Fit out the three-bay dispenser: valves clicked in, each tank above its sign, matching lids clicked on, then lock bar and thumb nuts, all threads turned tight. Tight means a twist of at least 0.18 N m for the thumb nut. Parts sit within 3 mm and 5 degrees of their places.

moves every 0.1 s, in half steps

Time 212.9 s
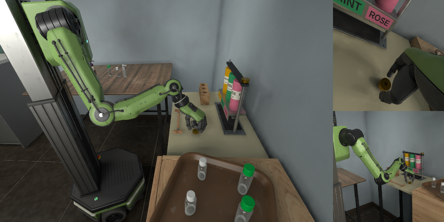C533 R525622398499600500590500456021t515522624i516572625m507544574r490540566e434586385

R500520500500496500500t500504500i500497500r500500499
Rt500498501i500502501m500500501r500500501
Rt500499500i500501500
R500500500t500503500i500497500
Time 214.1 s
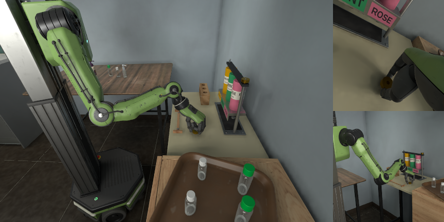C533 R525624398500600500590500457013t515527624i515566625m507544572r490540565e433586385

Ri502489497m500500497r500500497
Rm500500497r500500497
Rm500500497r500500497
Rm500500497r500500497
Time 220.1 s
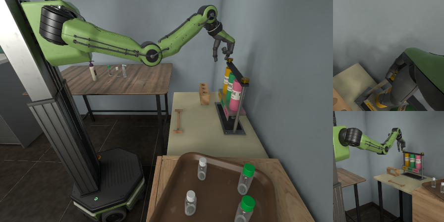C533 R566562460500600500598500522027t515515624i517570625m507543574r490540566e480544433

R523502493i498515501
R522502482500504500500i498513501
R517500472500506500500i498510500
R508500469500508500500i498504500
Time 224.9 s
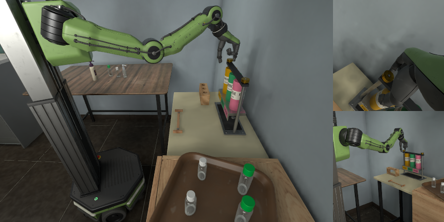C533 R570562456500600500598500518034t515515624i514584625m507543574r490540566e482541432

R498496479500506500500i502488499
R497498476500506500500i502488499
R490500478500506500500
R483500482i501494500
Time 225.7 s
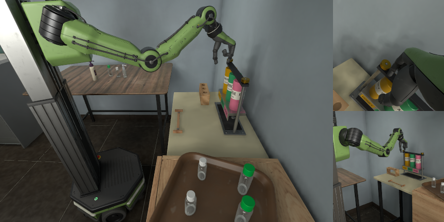C533 R564562452500600500599500515030t515515624i515577625m507543574r490540566e479549429

R502500526500494500500i500502500
R510500522500494500500
R509500524500494500500i501504501
R504500526500494500500i501508501
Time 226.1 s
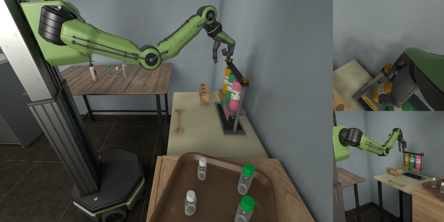C533 R564562455500600500598500519026t515515624i515569624m507543574r490540566e479547431

R501502530500494500500i501512501
R501502530500494500500i500514501
R502504526500494500500i500515501
R506502523500494500500i500513500
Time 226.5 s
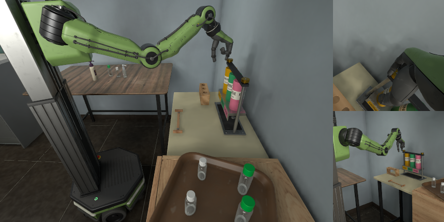C533 R564562460500600500597500523033t515515624i516582626m507543574r490540566e479547433

R518502516i500508500
R531498508i499497500
R537498495500502500500i499493500
R535498488500504500500
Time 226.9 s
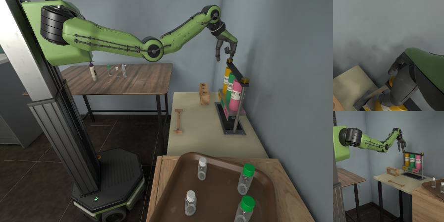C533 R570562461500600499597501523032t515515624i515580625m507543574r490540566e482540434

R523500488
hold
R500500500
hold
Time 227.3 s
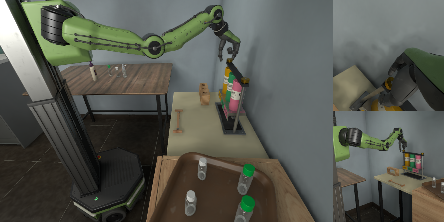C533 R572562460500600499598500522031t515515624i515579625m507543574r490540566e483537434

hold
hold
R500502500492488498500t500504500i500495500
R498502499485476495500
R501502498481472494500t500504500i500495500
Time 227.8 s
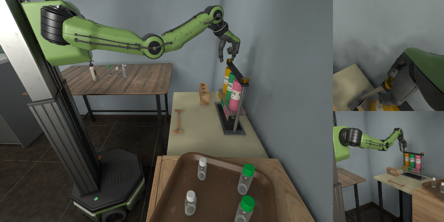C533 R572562460502600494595500530027t515517624i515575625m507543574r490540566e483537434

R503502497480472492500t500499500i500499500
R505504497480472492500t501509499i501490498m499500499r500501499
R505504497480472490500t500502500i500499500m499500501r500500501
R505504497480472490500t501509499i501491499m500500499r500501500
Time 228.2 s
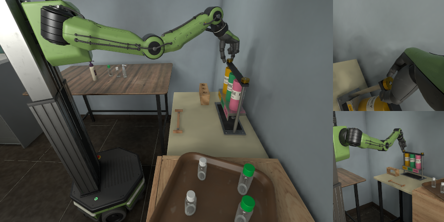C533 R574563458510598481587500549019t515523624i515570625m506543573r490540565e482537434

R506504495483476488500t500498501i500503501m500500501r500500501
R503502497490484493500
Ri499505501
hold
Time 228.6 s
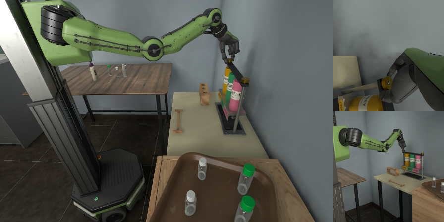C533 R575563458518595474581500559022t515522625i515573626m506543574r490540566e482539434

R500500500500500500500
Rt500506500i500494500
R501498498t500507500i500492500
Ri500492499
Rt500506499i500497499
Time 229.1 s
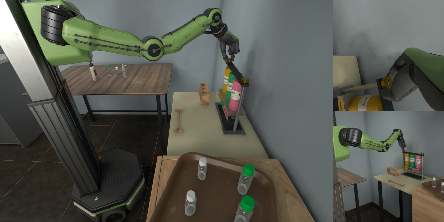C533 R575563457518595474581500559014t515527625i515568626m506543574r490540566e482539434

Rt500505499
R501498498502502501500t500508498i501489498
R501498498505508504500t502524491i504472490m500500497r500500497
R503498499510516507500t505538482i508459480
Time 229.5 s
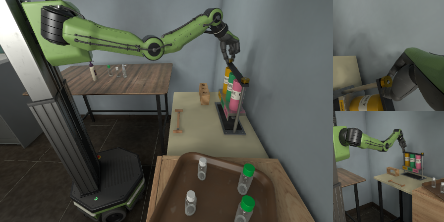C533 R575563457515596476583501556010t515530624i515566625m506543572r490540565e482538434

R503498499516522509500t505542478i509456475m500500497r500500497
R500496500518526510500t506542478i509457476m500500497r500500497
R500496500519526508500m500500497r500500497
R500498500519526508500m500500497r500500497
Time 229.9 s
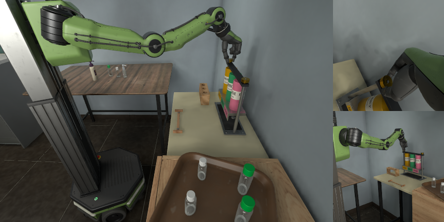C533 R575563457506599486592500540009t513531624i515565625m506543569r490540561e483535433

R500498500519528508500t508541478m500500497r500500497
R501498498519528506500
R501498498517528505500t510541478m500500497r500501497
R500498500518526503500
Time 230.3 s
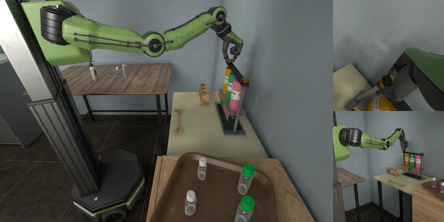C533 R575563457500600499598500520009t513531624i515565625m506543565r490541557e484534432

R500498500518528503500
R500498500520528502500m500501498r500501499
R500500500518528502500
R499500502519526500500
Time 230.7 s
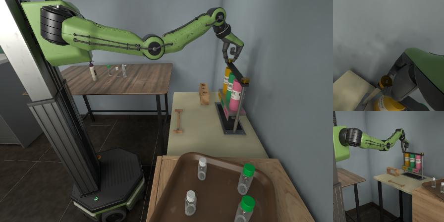C533 R575563456500599513600500501009t512531624i515565625m506544563r490542556e483537431

R499500502519524500500t508532486i506466485r500501500
R499498502513516500500t503512497i502488497r499500500
Rt501499500i500501500m500500501r500499500
R501500504t501498500i500502500r500499500
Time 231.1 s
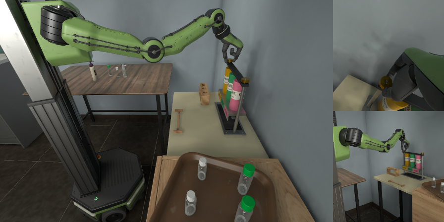C533 R575563457501598520600501491012t511529624i515567626m506544563r490542556e483540431

Rt501498500i500503500
Rt501497500i500504500
Rt503491500i500508500m500499504r500499504
Rt504491500i500505500m500500506r500499505
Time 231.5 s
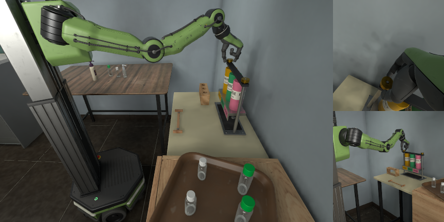C533 R575563457501598520600500491021t513522624i515573626m506544566r490541558e483540431

Rt502495500i500501500m500500506r500498506
Rt501500500m500500506r500499506
R500500500498498499500r500500505
R499500502492488500500m500500503
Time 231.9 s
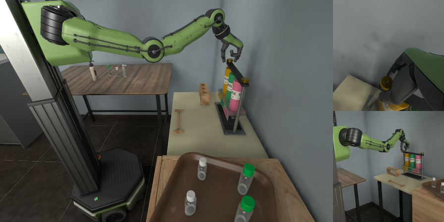C533 R575563457501598519600500493023t515520624i515573626m506544573r490540565e483539431

R501498504483478501500
R501498504481472500500
R499500504480472498500
R499500502480472498500
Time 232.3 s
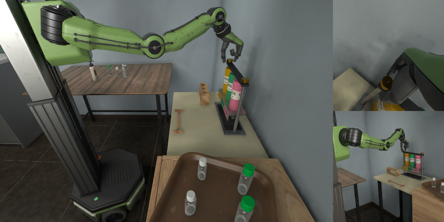C533 R575563457499600505599500512023t515520624i515573626m506544574r490540566e483536432

R499498502480472498500
R499500504480472496500
R499500504481472494500
R499500504481472494500
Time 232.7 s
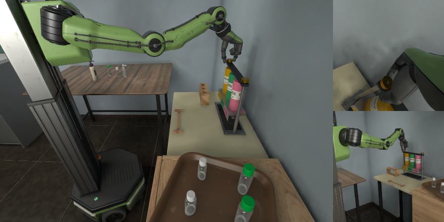C533 R575563457503600491595500533023t515520624i515573626m506544574r490540566e484534433

R499500504481472492500
R497500503481472492500
R497500503482472490500
R497500503482474490500
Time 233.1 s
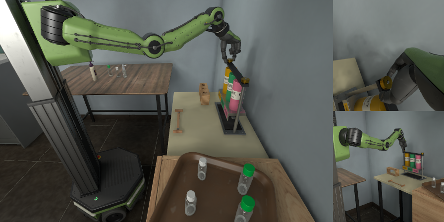C533 R575563457512597479586500551023t515520624i515573626m506544574r490540566e483536434

R497502503484476491500t500503500i500495500
R497500501490484493500t500504500i500494500
R500502500495492496500t500504500i500494499
Rt500504500i500494499
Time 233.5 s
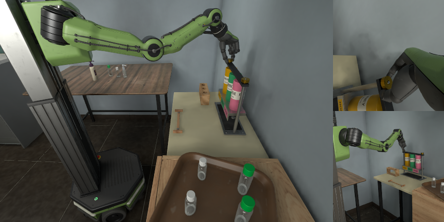C533 R575563457519595474580500560017t515524624i515568625m506544574r490540566e482539434

Rt500504500i500499500
R498498499504504501500
R499498497507510504500t500504500
R501498498510516507500t500506499i500492498
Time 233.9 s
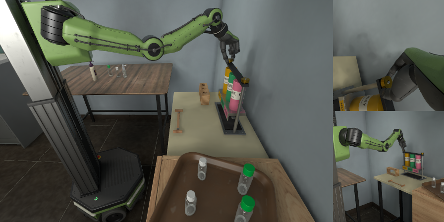C533 R575563457516596476583500556014t515528624i515569626m506544574r490540566e482539434

R503498499516522509500t502519494i503478493m500500498r500500498
R503500499518526510500t502524491i504473490m500500497r500500497
R501498498518528510500t503524491m500500497
R501498498519528508500t504526490i504474490m500500497r500500497
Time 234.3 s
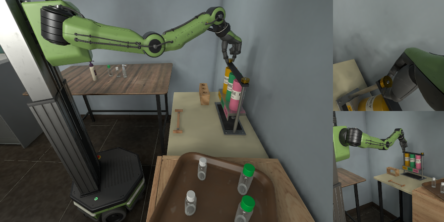C533 R575563457505599487592500539010t514530624i515566625m507544571r490540563e483535433

R501498498519528508500i505473489m500500497r500500497
R500498500517526505500t505529489i505471488m500500497
R500498500517526505500t505531487i506468486m500500497r500500497
R500498500518528503500t507535484i505464483m500500497
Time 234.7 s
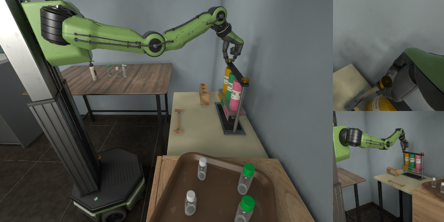C533 R575563457500600499598500520010t512530624i517565625m507544567r490540559e484534432

R497500501518528503500t509538481i504461480m500500497r500501497
R498498499518528502500t511541479i507460478m500500497
R498498499518526502500
R499498502519526500500m500501498r500501499
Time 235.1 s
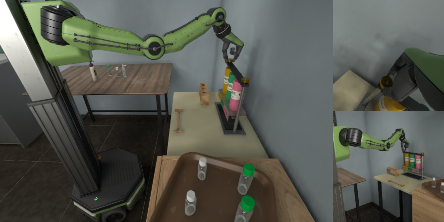C533 R575563457499599513600500501009t511531623i515565625m507544564r490541557e483537431

R499500502519526500500
R499498502513516500500
R499498504504506499500t512541478r500501499
hold
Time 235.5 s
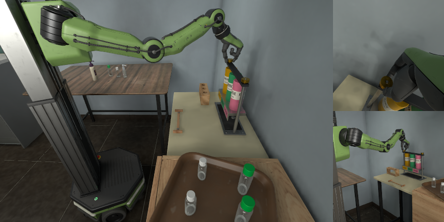C533 R575563457501598520600501491009t511531623i515565625m507545563r490543556e483540431

R501498504
Rt513540478
hold
R499500502500500500500
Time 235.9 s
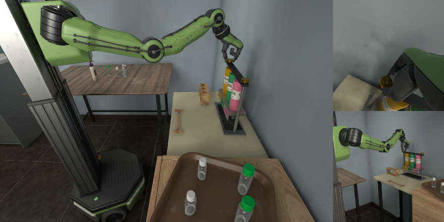C533 R575563457501598520600501491010t512531623i515565625m507545563r490543556e483540431

hold
hold
hold
Rt510535483i507465483
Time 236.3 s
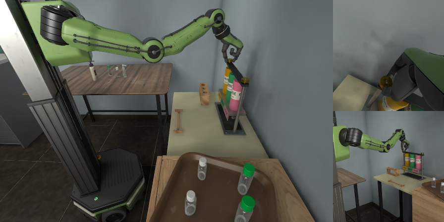C533 R575563456501598520600501491010t513531623i515565625m507545563r490543556e483540430

Rt504516495i502484495
Rt499500500i500501500
Rt499499500i500502500
Rt500498500i500503500
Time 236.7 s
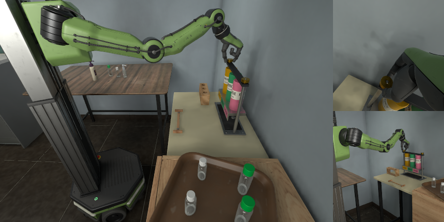C533 R575563457501598520600501491014t512528624i515568625m507545563r490543556e483540431

Rt501497500i500503500
Rt502491500i500507500m500499504r500499504
Rt503492500m500499506r500497506
Rt502495500i500502500m500500507r500497507
